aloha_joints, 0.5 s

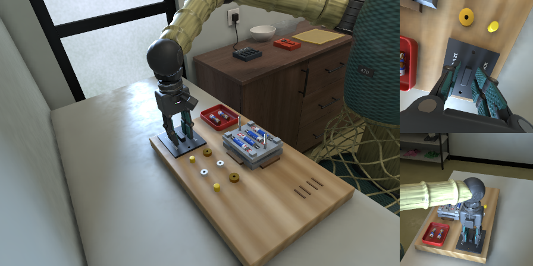R joints 111 19 65 76 -66 -79 -50, 872 -12 61, 0 0 -100, 98 19 0, 35. Torso joints 477. Camera 982 591 504, -22 -77 -60, -93 35 -11
[1.938, 0.328, 1.142, 1.330, -1.155, -1.372, -0.871, 0.31, 0.477]

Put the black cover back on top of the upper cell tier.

[1.938, 0.328, 1.142, 1.329, -1.155, -1.373, -0.872, 0.00, 0.477]
